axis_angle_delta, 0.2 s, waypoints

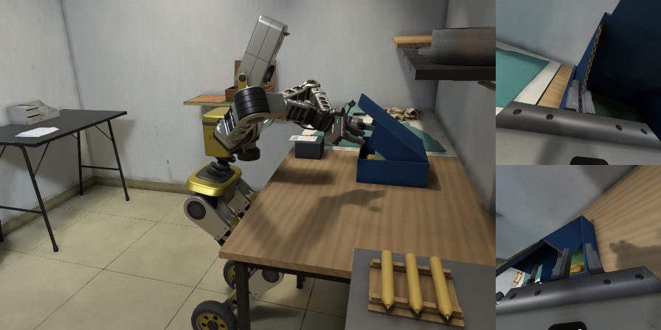R 465 -92 947, 82 36 -44, 8 -84 -54, 28. L 522 249 888, 98 6 -17, 8 -99 10, 3. Base. Camera 526 -1364 1307, -32 88 -34, 94 33 -4

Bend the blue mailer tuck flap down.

right position: 0.1 -0.1 1.1; rotation: 0.84 0.46 0.27 7.5
left position: 0.0 0.0 -0.1; rotation: -0.55 0.81 0.23 0.3; gripper: 0.0
base: 0.0 0.0 0.0
